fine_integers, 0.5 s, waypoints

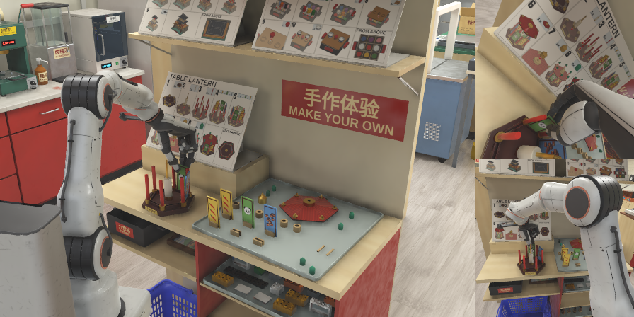R 694 -21 125, -13 -23 -96, 90 -44 -2, 13, tips 21 49 177, 34 83 178, 9 84 178, -14 57 94, -30 56 84. Base. Camera -814 -572 831, 90 21 -39, 22 -97 0
69398,-2138,12497,25403,15877,-3554,1288,2082,4922,17691,3384,8319,17790,880,8361,17781,-1383,5712,9385,-3025,5590,8378,0,0,0

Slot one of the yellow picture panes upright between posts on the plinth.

68674,-2807,15897,25469,15933,-3553,1430,2082,4823,17691,3384,8420,17790,880,8462,17781,-1386,5720,9393,-3014,5576,8499,-11,-7,1
